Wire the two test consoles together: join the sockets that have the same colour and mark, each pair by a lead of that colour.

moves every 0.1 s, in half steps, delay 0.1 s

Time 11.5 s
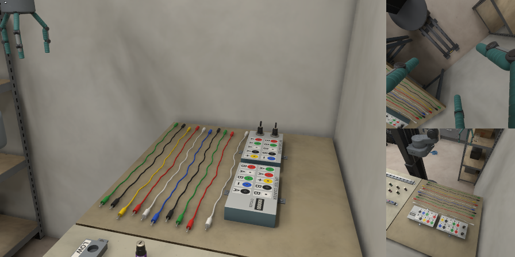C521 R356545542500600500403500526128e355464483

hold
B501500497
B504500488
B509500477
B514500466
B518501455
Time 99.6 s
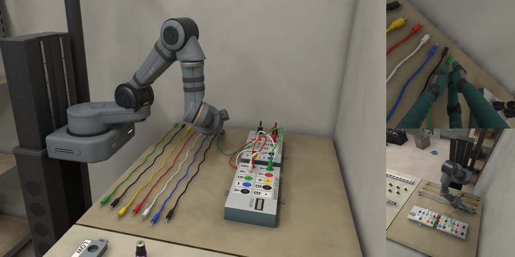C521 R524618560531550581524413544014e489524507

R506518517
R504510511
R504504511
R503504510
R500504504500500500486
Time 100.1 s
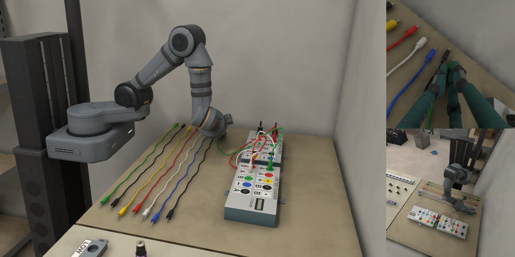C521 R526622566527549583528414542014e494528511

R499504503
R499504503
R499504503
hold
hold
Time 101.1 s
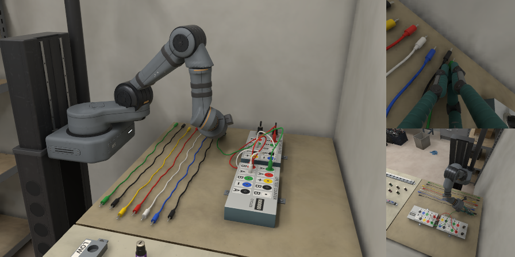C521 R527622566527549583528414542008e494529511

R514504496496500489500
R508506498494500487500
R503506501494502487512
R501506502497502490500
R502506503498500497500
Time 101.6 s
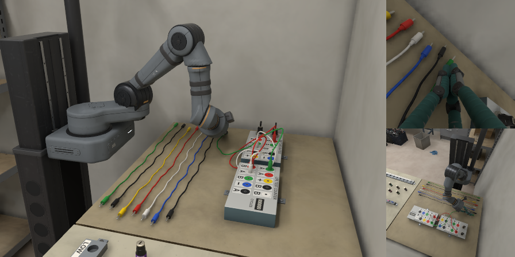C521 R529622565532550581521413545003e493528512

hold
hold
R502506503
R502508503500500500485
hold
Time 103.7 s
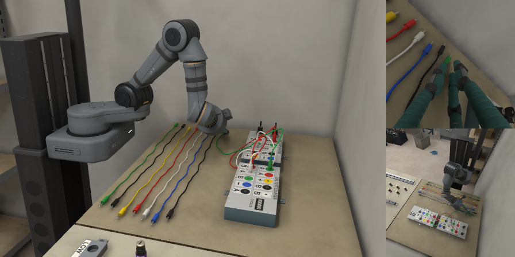C521 R527617560533550580520414546018e488524509

R492494484
hold
hold
hold
hold
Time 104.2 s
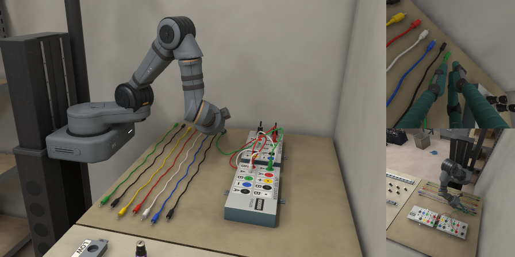C521 R525615555533550580519413546014e486522506

hold
hold
hold
hold
R502506511501500502500
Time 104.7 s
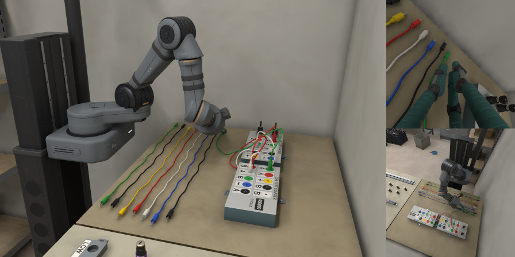C521 R525615555533550580519413546014e486522506

R503512524502500503500
R503520540504500507500
R504526549503502510500
R505524539
R503518524
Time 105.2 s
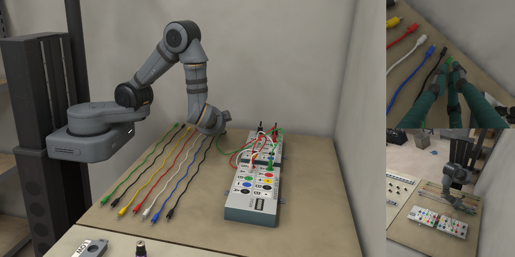C521 R526619563531549581524413544014e490526510

R504510514
R504506511
R502504508500500500500
R502506503500500500486
hold
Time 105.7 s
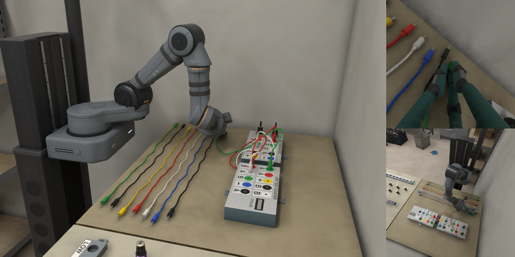C521 R527622567531550581525413544014e493528512

hold
R499504503
hold
hold
hold
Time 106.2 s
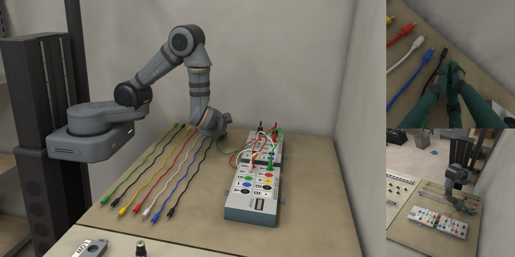C521 R527623567531549581525413543009e493528512

hold
hold
hold
R501496502
R503492501
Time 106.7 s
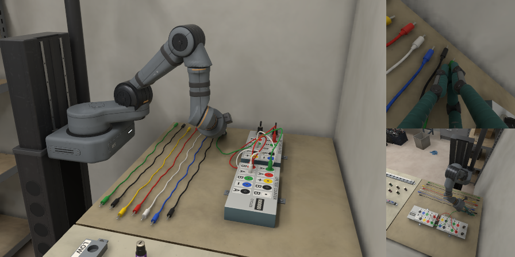C521 R527623567531550581525413544008e493528513

R510494497499500498500
R513500494499500494500
R510504497498500492500
R504504500497500490510
R498502501497500495506
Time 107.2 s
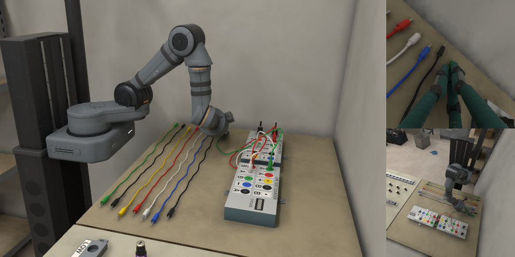C521 R529622567533550581521413545008e493528513

R498500501499502498500
hold
hold
R500504500
R500506500500498500486
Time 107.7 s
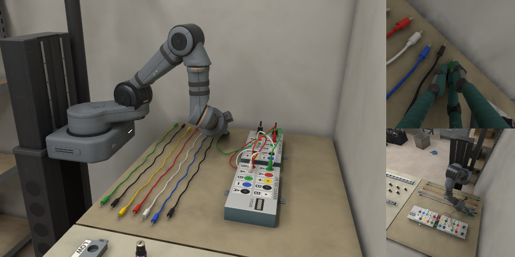C521 R529622567534550580520413546014e493528513

hold
R503504501
hold
hold
hold
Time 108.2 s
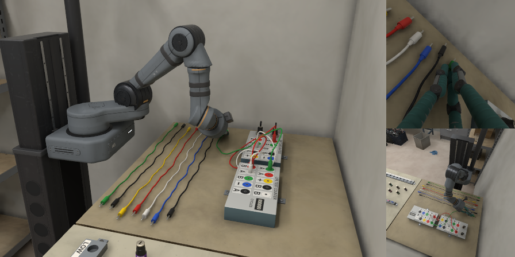C521 R529623567533549580519413545009e493529513

hold
hold
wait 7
R501488502496496498500
R501470502490492495500
R502442499478482490500
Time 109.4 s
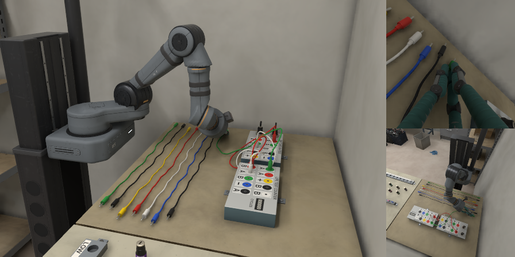C521 R529622567533550580518413547008e492528514

R500420496469474484500
R504414488464468479500
R510422482462464479500
R515434475462464479500
R519444470462464479500
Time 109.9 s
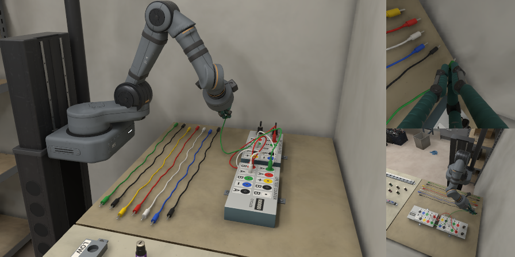C521 R530602565523568569491430571008e473511527

R521454464462464479500
R523462461460464480500
R524470458460464480500
R524476455462464479500
R527480451461464477500
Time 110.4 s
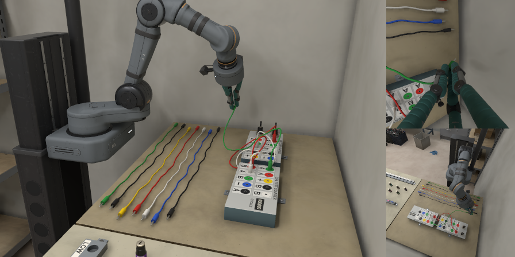C521 R536590555518587547454466582008e467508530

R526480450459464478500
R527480451459466478500
R527480451460466480500
R526480450460464480500
R527482448459464478500
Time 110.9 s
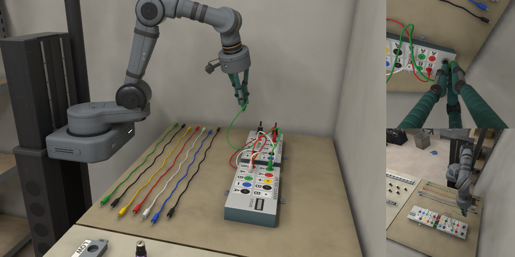C521 R543585541526595519425507566008e466508532

R527484451461466477500
R524490455461466477500
R522506459463466481500
R517518466465470484500
R511524479474480488500
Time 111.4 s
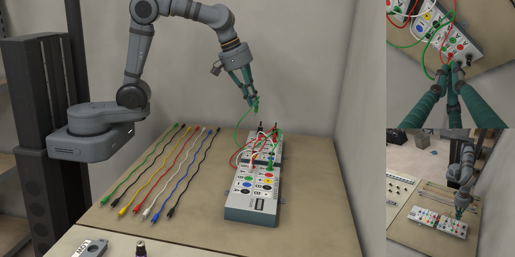C521 R550582528542591496414542528008e460507533

R503524493485488490500
R499516498492494495500
R499506498
hold
hold
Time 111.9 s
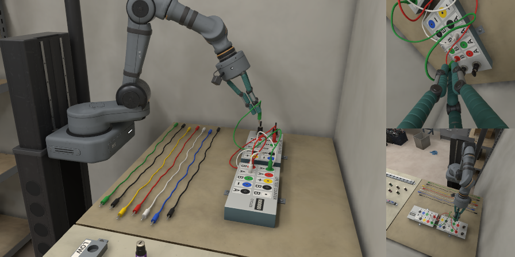C521 R551587526550586489415551512008e458506535

hold
hold
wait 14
R500512500
R501528502
R503546501
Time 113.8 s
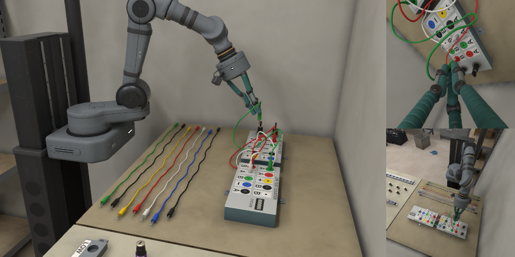C521 R551588525549586489415551512008e458506535

R503558501498500501500
R501550502
R499532503
R498516501
hold
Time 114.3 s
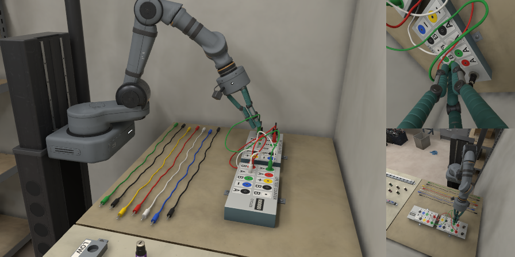C521 R552600526549586488414550512008e464508536

hold
hold
hold
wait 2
R500508500
R499518498
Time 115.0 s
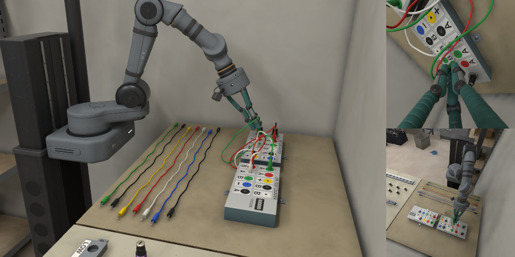C521 R552601526549586488414550512008e464508536

R499524498
R500522500499500498500
R500516500
R498512501
R500508500
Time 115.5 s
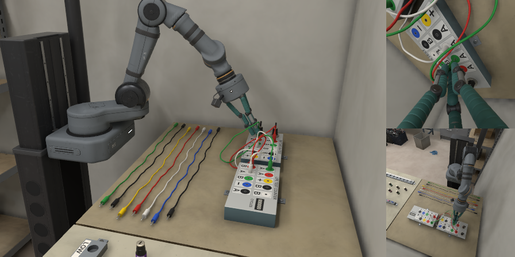C521 R551606526550586488415551512008e466509537

hold
hold
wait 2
R500510500
R500516500
R500524500
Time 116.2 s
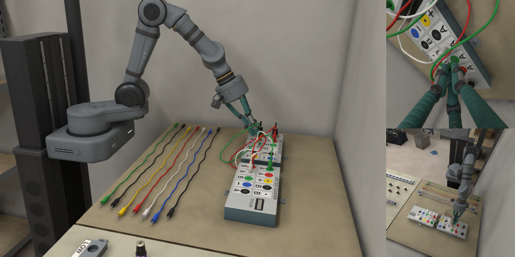C521 R551607526550585487415552511008e467509537

R500528500
R498530501
R498534501
hold
hold
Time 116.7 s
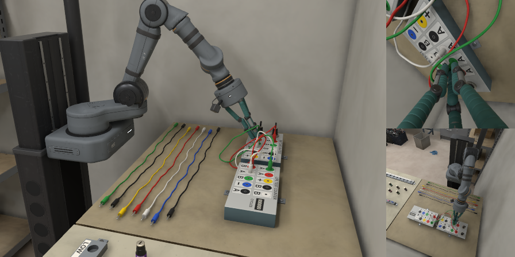C521 R551609526552584487416553511008e468510539

R500518500
R500512500
R500504500
R500498500
hold
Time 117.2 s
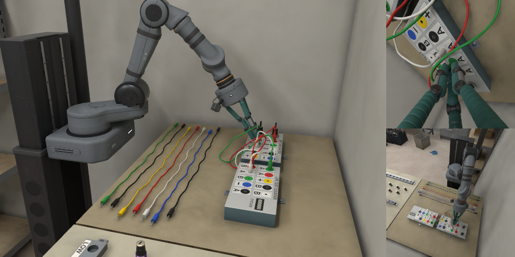C521 R551609526550586487415551512008e468509538

R500498500
hold
hold
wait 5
R500498500500500500510
R500498500500500500506
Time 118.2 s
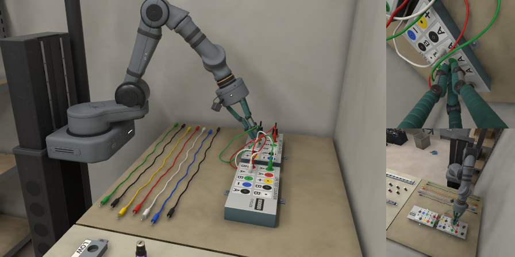C521 R551609526549586488415551512008e468509538

hold
hold
hold
hold
R494488501
R488472503
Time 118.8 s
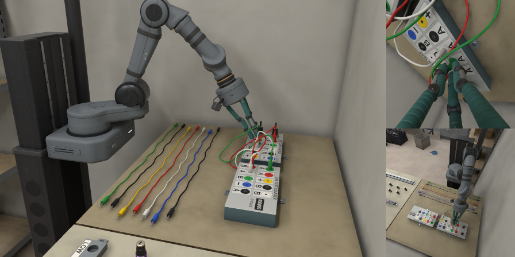C521 R551609526549586488415551512014e468509537

R475450508504504502500e455488504
R466438513509508507500
R466446525520518514500
R470464532533528520500
R477478535538532524500
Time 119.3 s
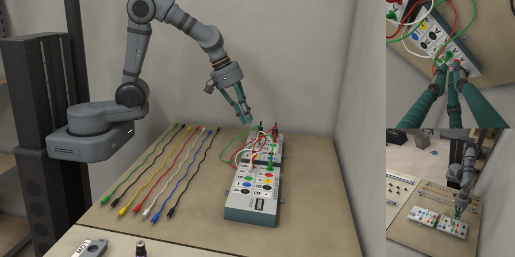C521 R544595530543590492413543525014e458507537

R478484537541532525500
R478488537541534525500
R478492534539534523500
R478496534539534523500
R478500534539534523500
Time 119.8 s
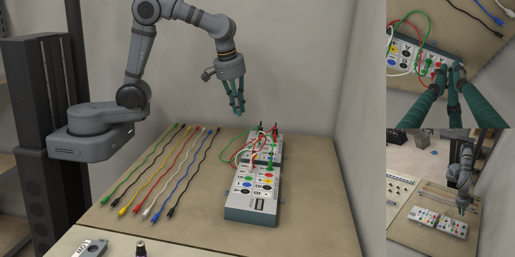C521 R538592539523596516422509562014e463507533

R477506532538532524500
R477510532538532524500
R479516531539532523500
R479520531539534523500
R478526530539534523500
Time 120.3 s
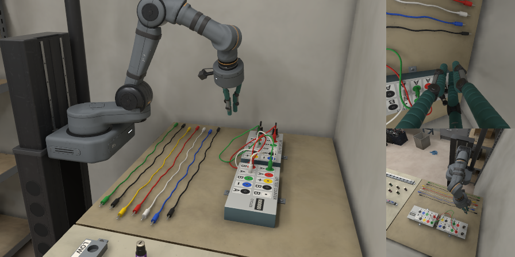C521 R532594548512589545447468578014e468508527

R477530532538532524500
R479536531538532524500
R478540530537532522500
R477544528537532522500
R478548530537532522500
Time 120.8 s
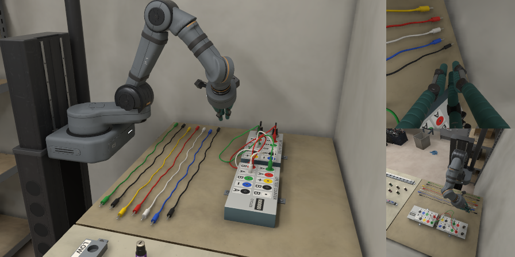C521 R526603557513570570483432571014e475511520

R479550527536530521500
R481548523530528519500
R487534517523520514500
R491520512512512509500
R496510505505506504500
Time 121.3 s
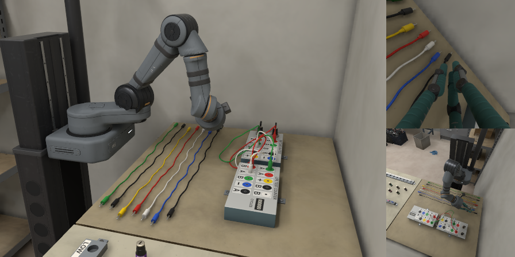C521 R521615563522551583511414550014e488521510

hold
hold
hold
R500506512500498500500
R502512522
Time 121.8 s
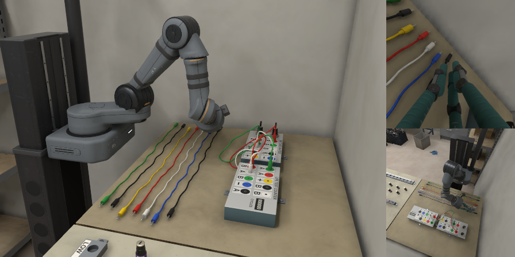C521 R521616563522550584513414549014e489522509

R506522536500498500500
R507526543500498500500
R506524536
R503518521
R503510512500500500500
